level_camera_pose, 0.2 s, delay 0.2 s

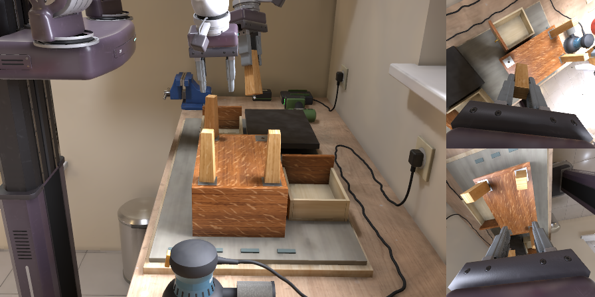R -10 244 921, 7 97 24, -100 6 7, 48. L 73 239 1127, 10 93 -36, -67 -20 -71, 28. Base. Camera 589, 0 39 92, 100 -1 0
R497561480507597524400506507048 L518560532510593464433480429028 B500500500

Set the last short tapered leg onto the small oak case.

R493575464500600502401500512048 L525576530502600490402500478000
